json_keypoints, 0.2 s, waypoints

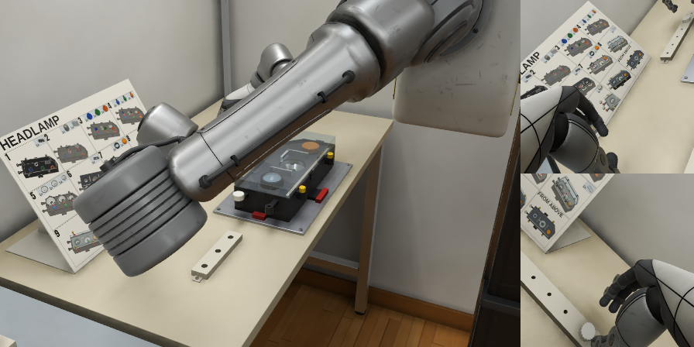R 624 -329 83, 0 0 -100, 97 23 0, 40, tips 14 22 134, 25 79 136, 7 79 135, -11 44 72. L 534 180 143, 0 0 -100, -88 48 0, 13, tips 16 -30 122, 18 -72 123, 7 -47 80, -11 -44 71. Base. Camera -32 906 694, 38 -80 -47, -90 -43 -1
{"right": {"points": [623.8, -329.4, 203.3, 594.6, -335.9, 83.3, 653.1, -322.2, 83.3], "thumb": [13.9, 22.5, 134.4], "index": [25.4, 78.7, 135.8], "middle": [6.9, 78.8, 135.2], "ring": [-11.1, 43.8, 71.8]}, "left": {"points": [533.9, 180.3, 263.2, 519.9, 188.3, 143.1, 548.9, 172.4, 143.2], "thumb": [16.3, -29.9, 122.1], "index": [17.7, -71.8, 123.2], "middle": [6.9, -46.8, 80.0], "ring": [-10.9, -43.8, 71.0]}, "base": [0.0, 0.0, 0.000]}

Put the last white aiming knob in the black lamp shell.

{"right": {"points": [623.4, -329.0, 195.3, 594.3, -335.8, 75.3, 652.7, -321.8, 75.3], "thumb": [13.8, 23.1, 134.0], "index": [25.5, 78.2, 135.5], "middle": [6.9, 78.1, 135.5], "ring": [-11.1, 43.8, 71.9]}, "left": {"points": [533.8, 181.0, 263.0, 519.6, 189.1, 142.9, 549.1, 172.9, 143.1], "thumb": [15.9, -30.2, 122.1], "index": [17.8, -72.1, 123.2], "middle": [6.6, -47.0, 79.4], "ring": [-10.8, -43.8, 70.1]}, "base": [-0.2, -0.1, 0.000]}
